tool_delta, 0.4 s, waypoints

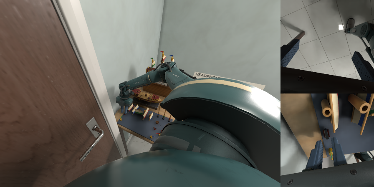R -123 579 448, -10 97 -24, 92 0 -39, 19. L -315 549 -375, 0 100 -2, 66 1 75, 110. Base. Head -49 41. Camera 626, 0 66 75, 100 0 0

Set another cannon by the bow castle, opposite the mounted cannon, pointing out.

R505500518500500501506 B500500500
